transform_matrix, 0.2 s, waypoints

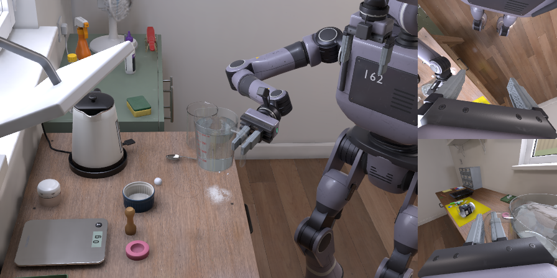R 604 -178 231, 98 10 -19, 12 -99 10, 18. L 343 -2 440, 0 0 -100, 0 100 0, 94. Camera 1648 561 1057, -66 -53 -53, -65 76 4
right matrix: 0.175 0.118 0.977 0.604 0.119 -0.988 0.098 -0.178 0.977 0.099 -0.187 0.231; gripper: 0.018
left matrix: -1.000 -0.001 0.000 0.343 -0.001 1.000 -0.001 -0.002 0.000 -0.001 -1.000 0.440; gripper: 0.094

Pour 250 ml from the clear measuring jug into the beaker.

right matrix: 0.183 -0.040 0.982 0.617 0.119 -0.991 -0.062 -0.195 0.976 0.128 -0.176 0.258; gripper: 0.000
left matrix: -1.000 -0.001 0.001 0.342 -0.001 1.000 -0.001 -0.001 -0.001 -0.001 -1.000 0.440
